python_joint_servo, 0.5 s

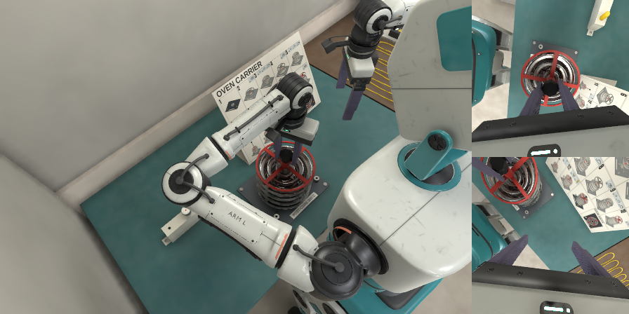R joints 123 43 -95 114 -61 96 19, 366 -165 262, 0 0 -100, 78 -62 0, 116. L joints 96 26 -76 115 102 -102 -152, 350 65 195, 0 0 -100, 89 46 0, 39. Torso joints 385. Base. Camera 31 403 895, 49 -27 -83, -58 -81 -8
right.servo_j([2.146, 0.758, -1.659, 1.987, -1.066, 1.682, 0.339])
right.gripper.move(0.116)
left.servo_j([1.682, 0.448, -1.334, 2.005, 1.783, -1.785, -2.647])
left.gripper.move(0.039)
torso.move(0.385)
base.move(0.000, 0.000, 0.000)

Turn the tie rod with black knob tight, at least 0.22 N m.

left.servo_j([1.681, 0.447, -1.334, 2.006, 1.784, -1.786, -2.648])
left.gripper.move(0.051)
